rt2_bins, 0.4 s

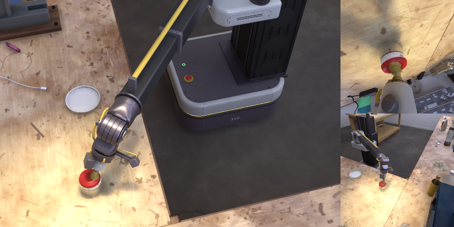R 744 890 55, 41 18 -90, 1 98 20, 40. Camera 694 1586 1266, -15 -58 -80, -97 25 0

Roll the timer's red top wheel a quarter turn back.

0 128 126 128 118 117 182 0
